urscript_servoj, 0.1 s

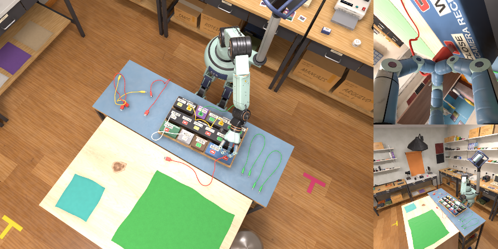R joints -35 34 103 -126 27 29, 583 331 90, 79 16 -59, -39 88 -28, 0, tips 0 -8 134, 6 3 131, -6 7 135. Torso joints 255. Base. Camera 1095 351 1626, -34 -18 -92, -52 85 2
servoj([-0.6163, 0.5897, 1.7990, -2.1952, 0.4783, 0.5055])
rq_move(255)
set_thumb([0.000, -0.008, 0.134])
set_index([0.006, 0.003, 0.131])
set_middle([-0.006, 0.007, 0.135])
set_torso([0.255])
set_base([0.000, 0.000, 0.0000])

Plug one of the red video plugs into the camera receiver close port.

servoj([-0.6139, 0.6061, 1.7993, -2.2184, 0.4834, 0.5301])
set_thumb([0.000, 0.004, 0.125])
set_index([-0.003, -0.002, 0.123])
set_middle([0.008, -0.005, 0.121])
set_base([0.000, 0.000, 0.0001])
